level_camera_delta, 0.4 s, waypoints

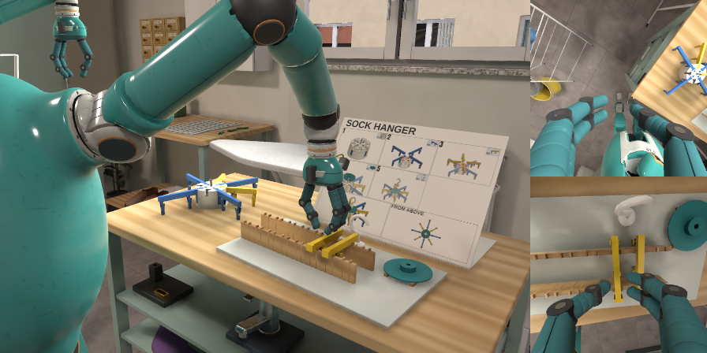R 122 355 848, 5 100 -4, 72 -7 -69, 21, tips 0 -20 145, 12 19 147, -12 19 147. L -540 66 1269, 0 100 0, 99 0 -16, 30, tips 0 24 146, 12 -23 147, -12 -23 147. Base. Camera 453, 0 28 96, 100 0 0

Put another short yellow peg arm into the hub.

R500529501t500500500i500500500m500500500 L500501500500500500499t500500500i500500500m500500500
